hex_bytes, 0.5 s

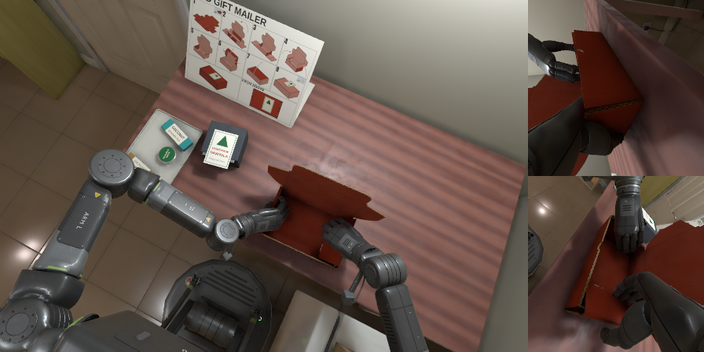R 223 924 79, 20 97 11, -75 8 66, 57, tips 15 11 125, 21 82 125, 4 84 125, -12 82 122, -28 85 109. L 35 958 194, 19 65 74, -96 -4 27, 4, tips 16 -44 123, 22 -62 124, 5 -64 125, -12 -65 121, -28 -64 109. Base. Camera 1870, 1 96 29, 100 -1 0

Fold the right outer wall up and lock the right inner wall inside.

78C80A8AD6CB6F06477B17FD8628017F47FB80280080080080078D800809768801800800800800800800FFF800800800800800800800800800800800800800800800800800800
